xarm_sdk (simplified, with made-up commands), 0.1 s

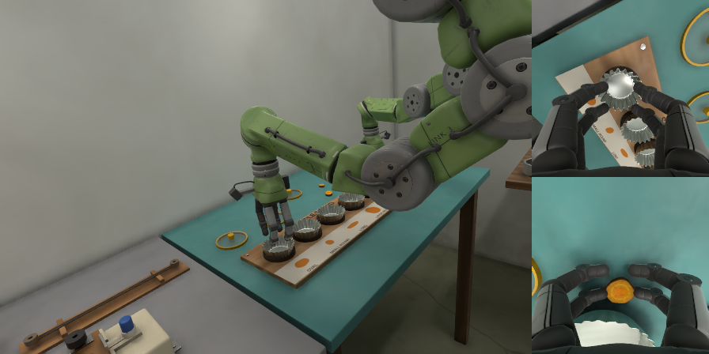R 557 -470 -2, -1 -6 -100, -95 30 0, 22, tips 19 -21 128, 18 17 127, -18 25 129, -18 -26 129. L 420 216 68, 0 0 -100, 92 -38 0, 34, tips 19 26 147, 18 -25 147, -18 -25 147, -18 25 146. Base. Camera -82 623 413, 74 -60 -30, -66 -74 -15
right.set_servo_cartesian([557.4, -470.4, -2.1, -179.8, -3.6, -107.4])
right.set_gripper_position(146)
right.move_thumb(18.6, -20.7, 128.3)
right.move_index(18.4, 17.0, 127.1)
right.move_middle(-18.4, 25.5, 129.4)
right.move_ring(-18.4, -25.8, 129.5)
left.set_servo_cartesian([419.7, 216.1, 67.8, 179.9, 0.0, 67.4])
left.set_gripper_position(232)
left.move_thumb(18.5, 25.5, 146.8)
left.move_index(18.4, -24.9, 146.6)
left.move_middle(-18.4, -25.0, 146.8)
left.move_ring(-18.4, 24.8, 146.4)
base.move(0.0, 0.0, 0.0)

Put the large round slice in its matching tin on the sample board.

right.set_servo_cartesian([557.6, -470.5, 4.7, -179.8, -3.7, -107.3])
right.move_thumb(18.6, -21.5, 128.5)
right.move_index(18.4, 17.4, 127.3)
right.move_middle(-18.4, 16.0, 126.6)
right.move_ring(-18.4, -16.3, 126.6)
left.set_servo_cartesian([419.8, 216.0, 67.7, 179.9, 0.0, 67.4])
left.set_gripper_position(234)
left.move_index(18.4, -25.3, 146.7)
left.move_middle(-18.4, -24.7, 146.9)
left.move_ring(-18.4, 25.5, 146.8)
base.move(0.1, 0.1, 0.0)
